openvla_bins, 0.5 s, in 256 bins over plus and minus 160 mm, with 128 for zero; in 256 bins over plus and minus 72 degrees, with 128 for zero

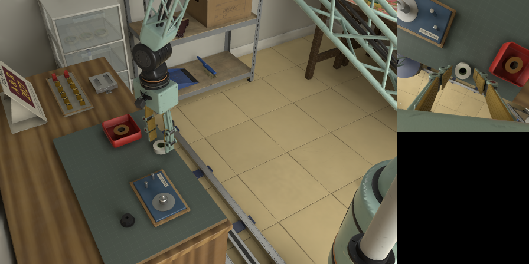R -130 26 1263, 0 75 67, -73 -45 51, 72. Camera 921, 0 -75 -67

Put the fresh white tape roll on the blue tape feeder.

129 136 135 128 128 128 104
